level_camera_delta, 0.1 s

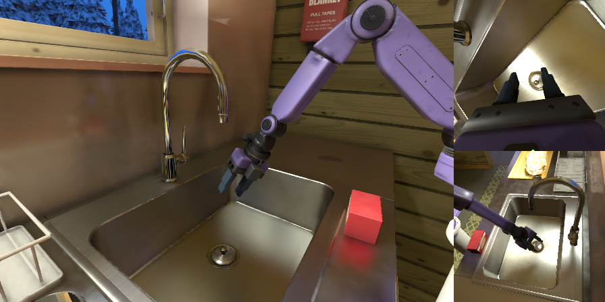R 23 311 565, -44 89 14, 84 35 41, 47. Camera 1215, 1 33 94, 100 -3 0

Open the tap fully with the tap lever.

R492473513489514504500
